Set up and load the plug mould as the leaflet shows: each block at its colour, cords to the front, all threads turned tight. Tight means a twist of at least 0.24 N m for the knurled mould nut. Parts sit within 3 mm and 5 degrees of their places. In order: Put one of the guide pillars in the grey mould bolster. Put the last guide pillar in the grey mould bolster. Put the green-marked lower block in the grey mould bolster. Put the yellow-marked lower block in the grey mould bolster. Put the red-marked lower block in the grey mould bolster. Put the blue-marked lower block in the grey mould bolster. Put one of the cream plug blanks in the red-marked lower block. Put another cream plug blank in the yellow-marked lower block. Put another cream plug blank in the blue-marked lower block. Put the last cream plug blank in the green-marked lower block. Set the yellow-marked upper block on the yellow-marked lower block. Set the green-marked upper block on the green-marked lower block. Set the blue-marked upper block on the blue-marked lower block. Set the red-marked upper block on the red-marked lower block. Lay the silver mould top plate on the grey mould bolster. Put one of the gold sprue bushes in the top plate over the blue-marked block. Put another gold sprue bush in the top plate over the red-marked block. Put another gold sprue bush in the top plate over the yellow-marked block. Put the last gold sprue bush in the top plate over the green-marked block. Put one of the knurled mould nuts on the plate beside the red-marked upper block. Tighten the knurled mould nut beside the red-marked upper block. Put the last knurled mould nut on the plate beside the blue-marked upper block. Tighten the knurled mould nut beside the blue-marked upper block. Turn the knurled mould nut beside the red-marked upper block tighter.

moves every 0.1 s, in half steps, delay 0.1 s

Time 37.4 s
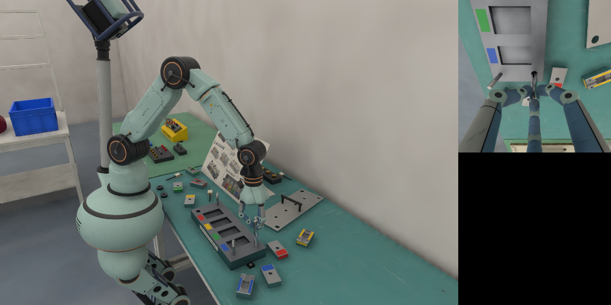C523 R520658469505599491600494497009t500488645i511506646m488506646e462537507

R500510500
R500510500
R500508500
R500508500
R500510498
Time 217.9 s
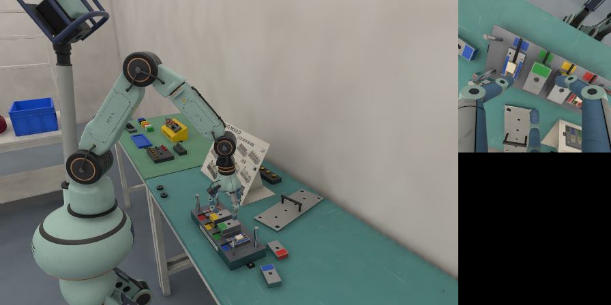C523 R499655487502600496466504594077t500453647i540523647m460523646e435532495

R561496416504584498500
R559500416504584498500
R560502418502584498500
R560500418502586498500
R560502420502584498500
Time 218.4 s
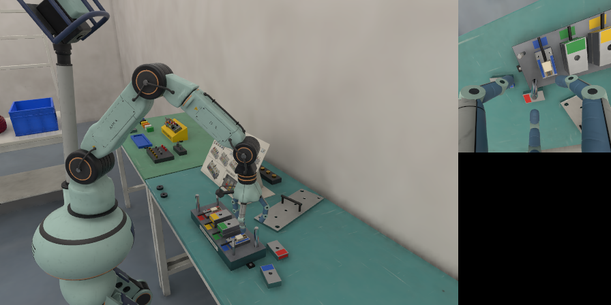C523 R515653465501600499543501590077t500453647i541523647m460523646e445541484

R560506420502584500500
R556526424502580500500
R548552433500568498500
R535578455500546498500
R519592477500526498500
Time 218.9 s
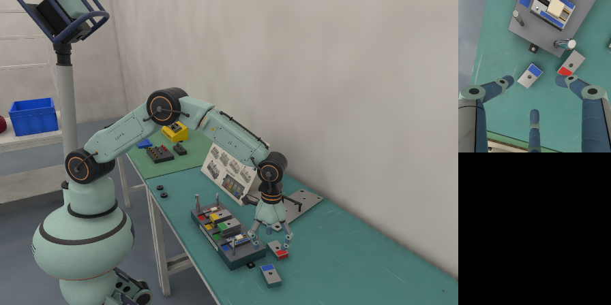C523 R530659444500600500593500537077t500453647i541523647m460523646e457558472

R508576492
R502550498
R498522502
hold
R500500502500500500500
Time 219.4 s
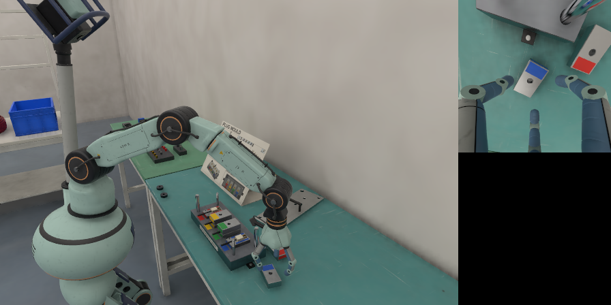C523 R533675441500600500597500526077t500453647i541523647m460523646e462569468

hold
hold
R500498500
hold
hold
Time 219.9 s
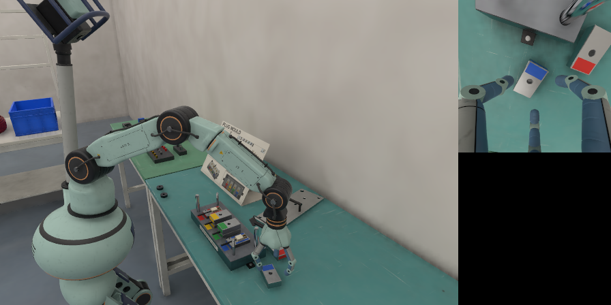C523 R533675441500600500597500526077t500453647i541523647m460523646e462569468

R500510500
R498520502
R498532502
R498542502498502500500
R498538502
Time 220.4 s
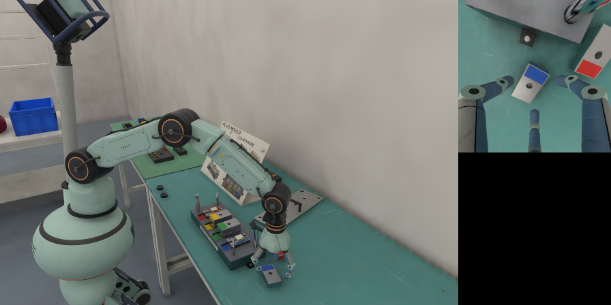C523 R532681441500600500597500525077t500453647i541523647m460523646e463571468

R500524500
R498512498
hold
R500500500
Rt500506500i495497500m505497500
Rt500512500i489494500m510494500
